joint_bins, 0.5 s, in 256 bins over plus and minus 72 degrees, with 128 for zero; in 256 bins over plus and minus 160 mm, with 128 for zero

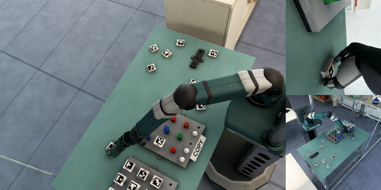R joints -46 74 70 -17 -55, 591 522 13, 66 -3 -75, 5 100 1, 26, tips 14 17 124, 15 73 125, 7 43 70. Torso joints 755. Base. Camera 86 622 1322, 36 -31 -88, -82 -55 -15

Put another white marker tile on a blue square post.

131 133 103 172 185 31 129 129 128 128 128 128 128 128 124 128 128 128 128
